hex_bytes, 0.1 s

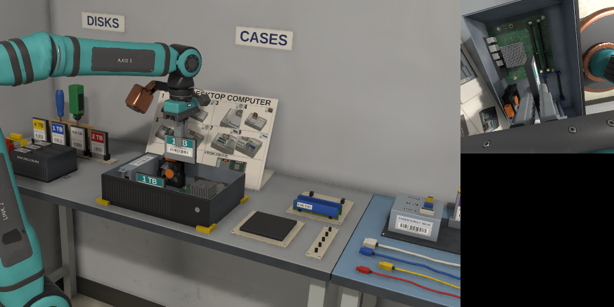R -117 439 1364, 0 100 0, -43 0 -90, 9. Base. Camera 1430, 2 32 95, 100 -5 0

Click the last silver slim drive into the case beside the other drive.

70D89F83F800800800FFF800800800
